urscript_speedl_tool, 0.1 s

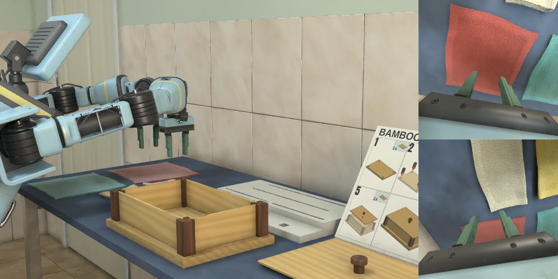R -116 394 2044, 0 100 0, -83 0 -55, 49. L -229 394 2212, 0 100 0, -83 0 -56, 49. Base. Camera 503, 0 17 99, 100 2 0

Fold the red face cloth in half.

speedl(in_tool([0.000, 0.000, 0.000, 0.00, 0.00, 0.00]), a=5) # right
rq_move(142) # right
speedl(in_tool([0.000, 0.000, 0.000, 0.00, 0.00, 0.00]), a=5) # left
rq_move(143) # left
set_base([-0.005, 0.048, 0.00])
